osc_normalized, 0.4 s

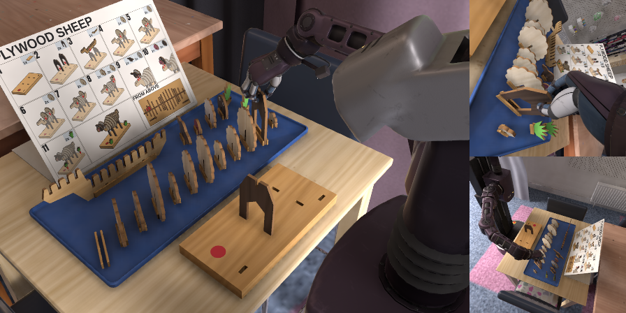R 566 -448 117, 30 -16 -94, 47 88 0, 9, tips 17 31 104, 18 49 104, 4 56 105, -8 34 55, -18 33 50. Base. Camera 13 277 712, 50 -58 -65, -75 -66 0

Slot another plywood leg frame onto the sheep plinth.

[0.000, 0.000, 0.000, 0.000, 0.000, 0.000, 1.00, 0.011, 0.048, -0.014, -0.003, -0.016, -0.007, 0.000, 0.000, 0.000, 0.000, 0.000, 0.000, 0.000, 0.000, 0.000, 0.000, 0.000, 0.000]
